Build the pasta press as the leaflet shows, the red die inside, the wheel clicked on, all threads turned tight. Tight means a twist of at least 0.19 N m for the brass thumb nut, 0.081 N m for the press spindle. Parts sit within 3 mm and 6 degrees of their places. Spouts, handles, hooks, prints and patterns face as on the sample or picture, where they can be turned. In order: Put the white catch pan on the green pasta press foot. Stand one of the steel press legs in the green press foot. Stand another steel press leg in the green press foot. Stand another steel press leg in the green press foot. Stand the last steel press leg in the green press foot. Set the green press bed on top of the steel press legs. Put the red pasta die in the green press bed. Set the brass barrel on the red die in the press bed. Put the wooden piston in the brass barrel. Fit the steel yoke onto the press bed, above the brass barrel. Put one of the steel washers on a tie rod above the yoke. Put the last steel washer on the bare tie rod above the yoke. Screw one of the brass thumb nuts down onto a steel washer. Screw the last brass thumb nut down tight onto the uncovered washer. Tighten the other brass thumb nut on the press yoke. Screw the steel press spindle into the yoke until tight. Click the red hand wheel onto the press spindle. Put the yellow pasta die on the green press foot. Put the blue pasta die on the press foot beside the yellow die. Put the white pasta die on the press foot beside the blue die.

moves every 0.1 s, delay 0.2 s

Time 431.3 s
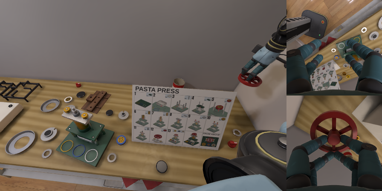C546 R620587369493599511416501445020t519482630i519518631m481506626r481493626e614546287 L418562257500600500426500568049t519533631i519467631m481467631r481533631e380539200 E471546

R432498487499493501500e501504498
R432500487499493501500
R432500487499493502500
R431500487499493502500
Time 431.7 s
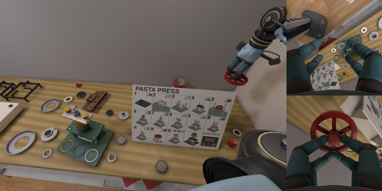C546 R598584365493599511421501439020t519482630i519518631m481506626r481493626e615547286 L419562257500600500426500568049t519533631i519467631m481467631r481533631e380539200 E471546

R431500486499493501500
R432500486499494501500
R432500487499494501500
R432500487499493501500
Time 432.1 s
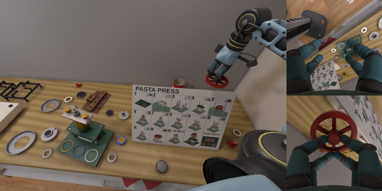C546 R575585361492599510426501433020t519482630i519518631m481506626r481493626e613548290 L419562257500600500426500568049t519533631i519467631m481467631r481533631e380540200 E471546

R432500487499493501500
R432499487499493501500
R432499487500494501500
R432499486500494501500
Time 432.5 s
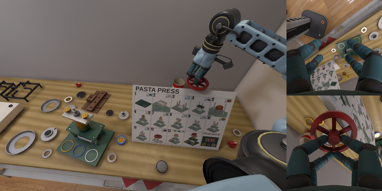C546 R552585357491599509431500427020t519482630i519518631m481506626r481493626e607552302 L419562257500600500426500568049t519533631i519467631m481467631r481533631e380540200 E471546

R433499486500493501500
R434499486500493501500e458510536
R434499487500493501500e453510534
R434499487500494500500e448507532
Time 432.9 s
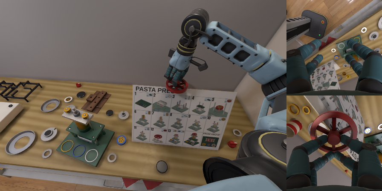C546 R529585353490599508437500423020t519482630i519518631m481506626r481493626e594558315 L419562257500600500426500568049t519533631i519467631m481467631r481533631e380540200 E471546

R434500487499494500500e448501528
R434500487500494501500e449496523
R435499487500494501500e448493519
R435499486500494501500e445488516
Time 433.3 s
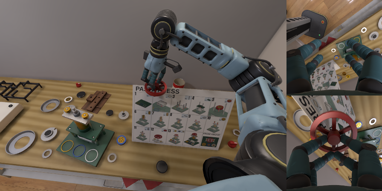C546 R506585350490599506443500418020t519482630i519518631m481506626r481493626e577559325 L419562257500600500426500568049t519533631i519467631m481467631r481533631e380539200 E471546

R435499487500494501500e444487512
R435499487500493501500
R435499487500493501500
R435500487500494501500
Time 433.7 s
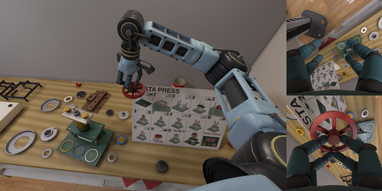C546 R483584346490599505449499414020t519482630i519518631m481506626r481493626e557554330 L419561257500600500427500568049t519533631i519467631m481467631r481533631e380539200 E471546

R435500488501494501500
R435499488501494501500
R435499488501494501500
R435500488500494501500
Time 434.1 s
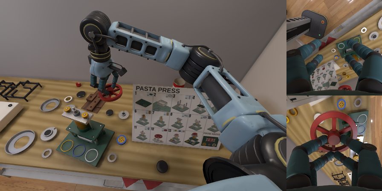C546 R460584342490599504456499410020t519482630i519518631m481506626r481493626e536551329 L419561257500600500426500568049t519533631i519467631m481467631r481533631e380539200 E471546

R439500488500494501500
R458500492
R480500496501498501500
hold
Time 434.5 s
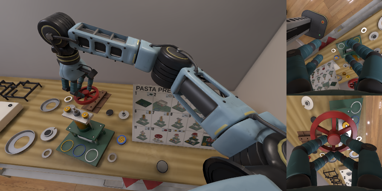C546 R438584338490599503462499407020t519482630i519518631m481506626r481493626e515548319 L419561257500600500426500568049t519533631i519467631m481467631r481533631e381539200 E471546

hold
hold
hold
hold
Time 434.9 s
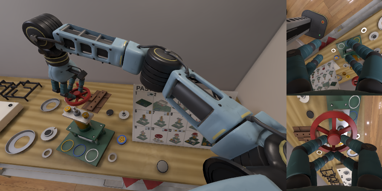C546 R435585338489599504463499407020t519482630i519518631m481506626r481493626e514548319 L419561257500600500427500568049t519533631i519467631m481467631r481533631e381539200 E471546

hold
hold
R503499500
hold
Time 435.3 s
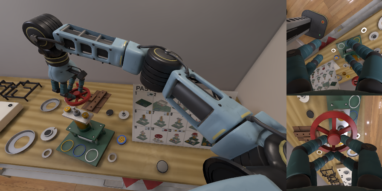C546 R435585338489599504463499407020t519482630i519518631m481506626r481493626e514548319 L419561257500600500426500568049t519533631i519467631m481467631r481533631e381539200 E471546

hold
hold
R483504495500498500500
R466510492500496500500
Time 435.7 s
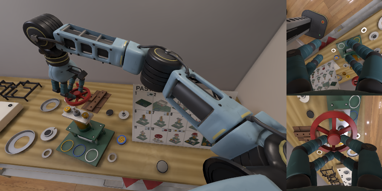C546 R435585338489599504463499407020t519482630i519518631m481506626r481493626e514548319 L419561257500600500426500568049t519533631i519467631m481467631r481533631e381539200 E471546

R462518490500495500500
R471523492
R486518496501498501500
R497510499
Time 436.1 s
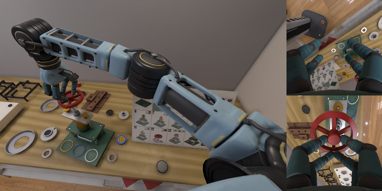C546 R425589336489599502467499406020t519482630i519518631m481506626r481493626e501547308 L419561257500600500426500568049t519533631i519467631m481467631r481533631e381539200 E471546

hold
hold
hold
hold
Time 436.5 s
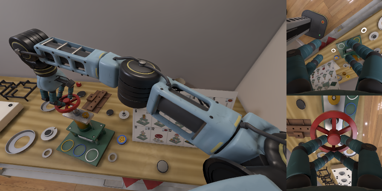C546 R422593335488599503468499405020t519482630i519518631m481506626r481493626e500549306 L419561257500600500427500568049t519533631i519467631m481467631r481533631e381539200 E471546

hold
hold
R504498499
hold
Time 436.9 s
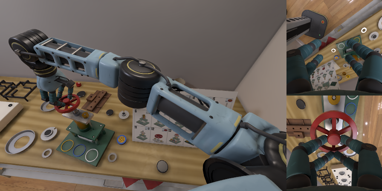C546 R422593335488599503468499405020t519482630i519518631m481506626r481493626e500549307 L419561257500600500426500568049t519533631i519467631m481467631r481533631e381539200 E471546

hold
hold
hold
R510504495500498499500i500480491
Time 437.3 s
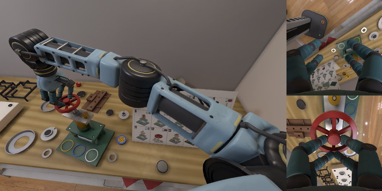C546 R422593335488599503468499405020t519482630i519518631m481506626r481493626e500549307 L419561257500600500426500568049t519533631i519467631m481467631r481533631e381539200 E471546

R517508493499497499500
R517510493
R512508496
R505507498
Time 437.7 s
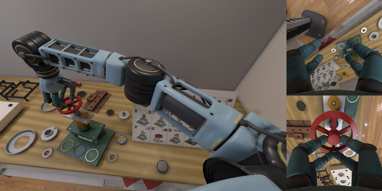C546 R426595334489599502470499405020t519481630i519517631m481506626r481493626e505551312 L419561257500600500427500568049t519533631i519467631m481467631r481533631e381539200 E471546

R502506498t500512496i500479491m500495497r500505497
R501504498
hold
hold
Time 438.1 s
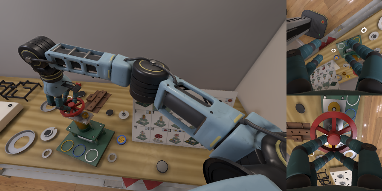C546 R426597333489599502471499404019t518481630i519517631m481506626r481493626e506552313 L419561257500600500426500568049t519533631i519467631m481467631r481533631e381539200 E471546

Ri500478490m500494497r500506497
Rt500513495
R502499499m500493497r500507497
R502501499
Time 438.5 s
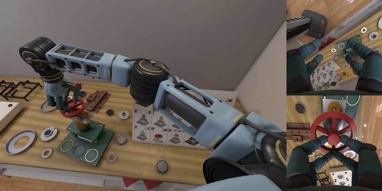C546 R426597333489599502471499404019t518481630i519517631m481506626r481494626e506553313 L419561257500600500427500568049t519533631i519467631m481467631r481533631e381539200 E471546

R502503499
R502505499
R503506499
R503507499
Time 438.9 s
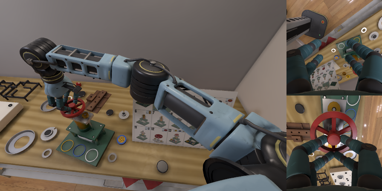C546 R426599333489599502471499404019t518481630i519517631m481506626r481494626e506553313 L419561257500600500426500568049t519533631i519467631m481467631r481533631e381539200 E471546

R503508499
R502509499t500512496m500494497r500506497
R502512499t500513496i500478490m500493497r500507497
Rt500516495i500476489m500490495r500510495
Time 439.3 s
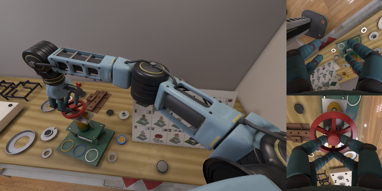C546 R426600334489599502471499404019t518481630i519517630m481506626r481494626e506554314 L419561257500600500427500568049t519533631i519467631m481467631r481533631e381539200 E471546

Rt500519493i500474487m500488493r500512493
Rt500520492i500473486m500487492r500514492
Ri500473487r500513493
Ri500472486m500486492r500514492
Rt501521491i500471485m500485491r500515491
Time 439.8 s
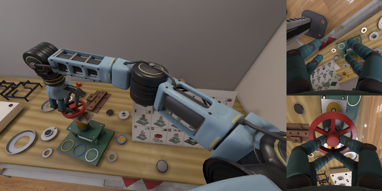C546 R426601334489599502471499404018t518480630i519515629m481505626r481494626e506554314 L419561257500600500427500568049t519533631i519467631m481467631r481533631e380539201 E471546

R502511500t501522491r500516491
Ri500470484m500484491
Rt500522491
R502511500500500500500
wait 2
